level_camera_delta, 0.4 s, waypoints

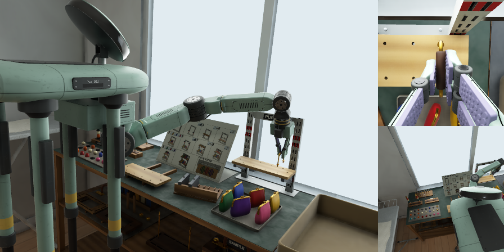R 427 370 1194, 21 94 27, 79 0 -62, 10. Base. Camera 1354, 1 23 97, 100 -6 0

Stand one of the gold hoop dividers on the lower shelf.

R503517503500500499490
